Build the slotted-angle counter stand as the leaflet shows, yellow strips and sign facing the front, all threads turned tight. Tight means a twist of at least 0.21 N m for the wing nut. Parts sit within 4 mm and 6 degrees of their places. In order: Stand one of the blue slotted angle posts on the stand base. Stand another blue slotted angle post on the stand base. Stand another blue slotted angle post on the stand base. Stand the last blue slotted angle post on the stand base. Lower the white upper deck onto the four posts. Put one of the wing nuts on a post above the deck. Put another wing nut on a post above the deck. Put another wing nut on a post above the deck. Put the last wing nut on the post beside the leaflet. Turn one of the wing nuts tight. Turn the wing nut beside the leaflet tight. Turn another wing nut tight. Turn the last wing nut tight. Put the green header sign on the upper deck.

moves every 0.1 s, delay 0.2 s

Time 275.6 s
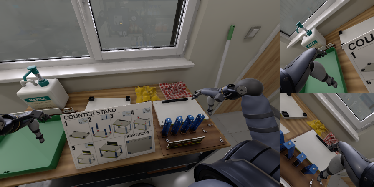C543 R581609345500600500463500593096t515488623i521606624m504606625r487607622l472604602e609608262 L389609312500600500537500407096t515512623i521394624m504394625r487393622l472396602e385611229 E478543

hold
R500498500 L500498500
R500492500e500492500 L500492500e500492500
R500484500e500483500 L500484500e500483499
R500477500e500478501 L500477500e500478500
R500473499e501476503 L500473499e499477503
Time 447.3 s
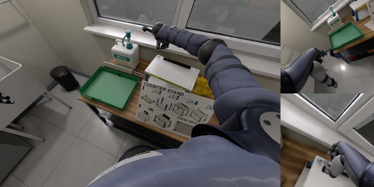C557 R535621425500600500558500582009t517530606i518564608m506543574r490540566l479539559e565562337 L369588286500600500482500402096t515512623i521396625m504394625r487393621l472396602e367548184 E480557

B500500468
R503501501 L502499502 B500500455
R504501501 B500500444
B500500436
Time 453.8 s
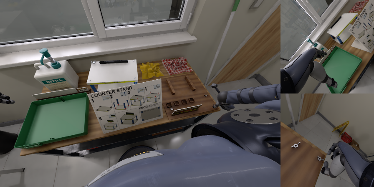C557 R639673334500600500597500523013t518527606i518567608m506543574r490540566l479539559e624557289 L369588286500600500482500402096t515512623i521396625m504394625r487393621l472396602e367548185 E480557

R498517505e492513513
R499514503e493510511
R500510502e496508505
R501506499e498505502
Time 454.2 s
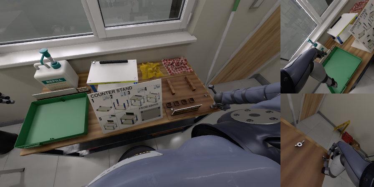C557 R638680336500600500597500523013t518527606i518567608m506543574r490540566l479539559e621562294 L369588286500600500482500402096t515512623i521396625m504394625r487393621l472396602e367548184 E480557

R500503500
hold
R500501499m500500501
Rt500504500i500496500
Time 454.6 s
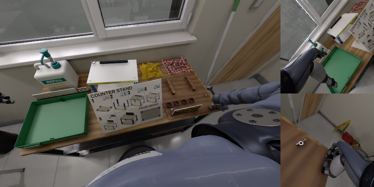C557 R638683337500600500597500522013t518527606i518567608m506543574r490540566l479539559e620564294 L369588287500600500482500402096t515512623i521396625m504394625r487393621l472396602e367548185 E480557

Ri500495500
Rt500504500i500495500
Ri501495500
Rt500502500i501495500
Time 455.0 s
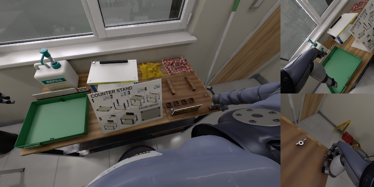C557 R638683336500600500597500523008t518530606i518564608m506543574r490540566l479539559e620564294 L369588286500600500482500402096t515512623i521396625m504394625r487393621l472396602e367548185 E480557

Ri501495500
Rt500502500i500495500
Rt500499500i500499500
Rt500501499i500498499m500500499r500500499
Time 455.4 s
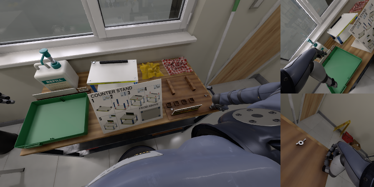C557 R638683336500600500597500523004t518532606i519559608m506543574r490540566l479539559e620564294 L369588286500600500482500402096t515512623i521396625m504394625r487393621l472396602e367548185 E480557

Rt501504497i501496497m500500497r500500497l501501498
Rt501506497i501495497
Rm500500497r500500497l501501497
Rt500505499i501494498m500500497r500500497
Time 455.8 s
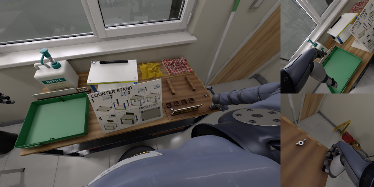C557 R638683336500600500597500523003t518532606i519558607m506543573r490540565l479539559e620564294 L369588286500600500482500402096t515512623i521396625m504394625r487393621l472396602e367548185 E480557

Rm500500497l500500498
Rm500500497r500500497l500500498
Rm500500497l500500498
Rm500500497r500501497l500501498
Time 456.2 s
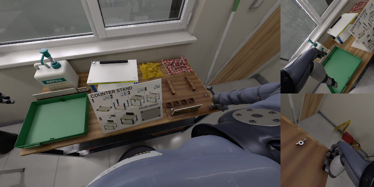C557 R638683336500600500597500523002t518534606i519558608m506543569r490540561l479540556e620564294 L369588286500600500482500402096t515512623i521396625m504394625r487393621l472396602e367548185 E480557

hold
R500499500t500505497m500500497r500501498l500501498
R500497500
R500491500500499500500m500501498r500501498l500501498
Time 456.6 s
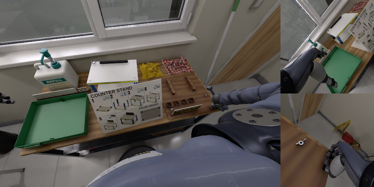C557 R638683336500600500597500523001t518534606i519557608m506543566r490541558l479541553e620564294 L369588286500600500482500402096t515512623i521396625m504394625r487393621l472396602e367548185 E480557

R499482501
R496474502500498500500
R489467504500496500500m500501499r499502499
R480463506500493500500
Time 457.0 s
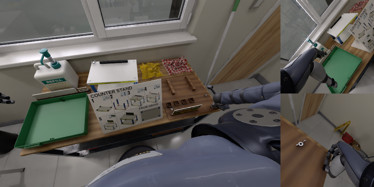C557 R638677337500600500597500524002t518534606i519558608m506544563r490542556l478542551e622559291 L369588286500600500482500402096t515512623i521396625m504394625r487393621l472396602e367548184 E480557

R469461510500489500500
R462461513500486500500
R458462514500485500500
R456462515500484500500
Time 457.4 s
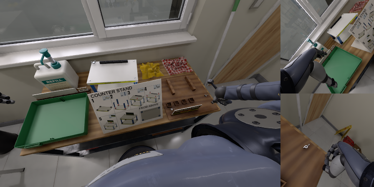C557 R629663339500600500594500533002t518534606i519558608m506545562r490543556l478542551e625552286 L369588286500600500482500402096t515512623i521396625m504394625r487393621l472396602e367548185 E480557

R454462515500483500500
R455462515500483500500
R455462515500484501500
R455462515499484501500
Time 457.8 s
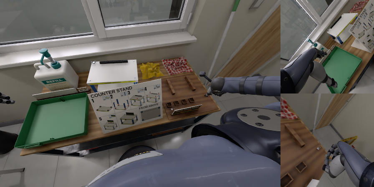C557 R611647346501600500584499554002t518534606i519558608m506545562r490543556l478542551e627547282 L369588286500600500482500402096t515512623i521396625m504394625r487393621l472396602e367548184 E480557

R455462515499484500500
R456462515500483500500
R456462515500483501500t499504498i501493496
R455463515500484501500
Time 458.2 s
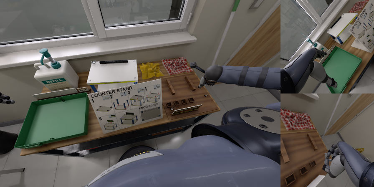C557 R589628353501600500566500575002t518534606i519558608m506545562r490543556l478542551e626547283 L369588286500600500482500402096t515512623i521396625m504394625r487393621l472396602e367548185 E480557

R454465514500484500500
R451471513500484500500
R448479512500484500500
R445487510500484500500e481512535
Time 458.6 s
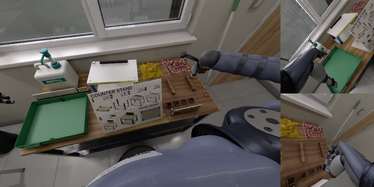C557 R572614359500600500549500587002t518534606i518558608m506545562r490543556l478542551e624550289 L369588286500600500482500402096t515512623i521396625m504394625r487393621l472396602e367548185 E480557

R442494509500484500500e477512537
R441498508500484500500
R440501507500484501500
R440500507500483501500
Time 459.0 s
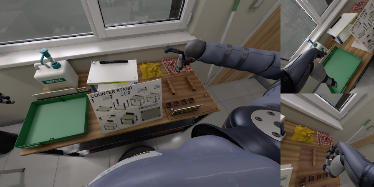C557 R549608363501600500526500596002t518534606i518558608m506545562r490543556l478542551e615556304 L369588286500600500482500402096t515512623i521396625m504394625r487393621l472396602e367548184 E480557

R440500507500483500500
R440500507501484500500
R439500507501484501500e458506528
R439500507500484501500
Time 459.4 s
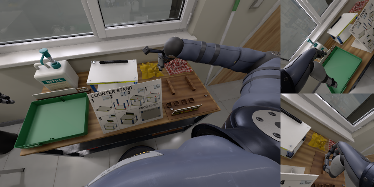C557 R523608367501600499502501600002t518534606i518558608m506545562r490543556l478542551e601562319 L369588286500600500482500402096t515512623i521396625m504394625r487393621l472396602e367548184 E480557

R440502506500484501500
R441505503500484501500
R442508501501484500500
R441511499501484500500e457505512
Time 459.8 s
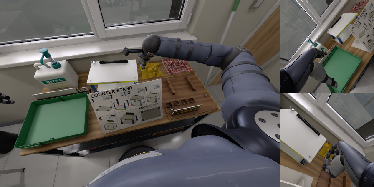C557 R497608370500600499478501598002t518534606i518558608m506545562r490543556l478542551e582565330 L369588286500600500482500402096t515512623i521396625m504394625r487393621l472396602e367548184 E480557

R441513497500484501500e457505509
R442515495500483501500e456507506
R442516495500483501500e455508503
R442516495501484501500e454507500
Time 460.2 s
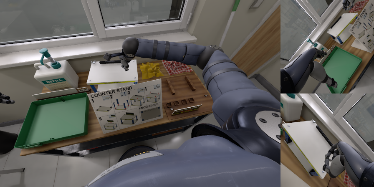C557 R471612370501600500455501590002t518534606i518558608m506545562r490543556l478542551e563568336 L369588286500600500482500402096t515512623i521396625m504394625r487393621l472396602e367548184 E480557

R442516495501484501500
R442517495500484501500
R442516496500484501500
R445515496500485501500
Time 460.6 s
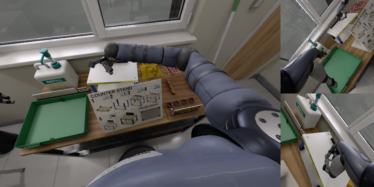C557 R446619368501600500435500576002t518534606i518558608m506545562r490543556l478542551e542570336 L369588286500600500482500402096t515512623i521396625m504394625r487393621l472396602e367548184 E480557

R451514496501486501500
R460511497501489501500e458498485
R473508498500493501500e470493489
R485504500500496501500e483494493
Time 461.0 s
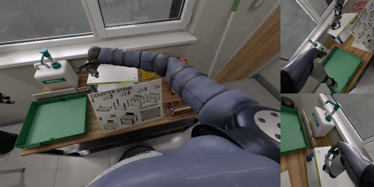C557 R423626366501600500419501559002t518534606i518558608m506545562r490543556l478542551e520573331 L369588286500600500482500402096t515512623i521396625m504394625r487393621l472396602e367548184 E480557

R495502501e494498497
Re499498500
R501500501
hold
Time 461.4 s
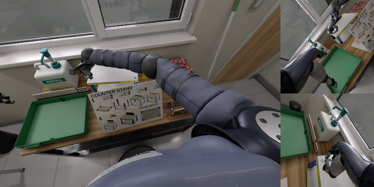C557 R414628366500600500415500553002t518534606i518558608m506545562r490543556l478542551e510570327 L369588286500600500482500402096t515512623i521396625m504394625r487393621l472396602e367548185 E480557

hold
hold
hold
hold
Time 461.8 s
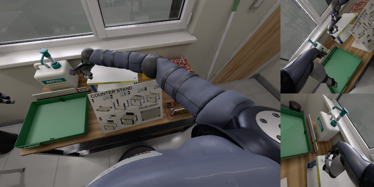C557 R414628366500600500415500553002t518534606i518558608m506545562r490543556l478542551e511570328 L369588286500600500482500402096t515512623i521396625m504394625r487393621l472396602e367548185 E480557

hold
R501504500
R501509500
R501513500
R501513500t499503499i502493495
